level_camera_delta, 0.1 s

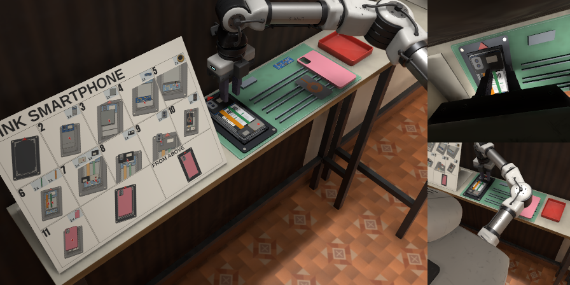R 45 734 844, 1 100 -1, 76 0 65, 28. Base. Camera 783, 0 74 68, 100 -1 0

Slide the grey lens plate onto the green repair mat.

R465505489500500501500 B500500500
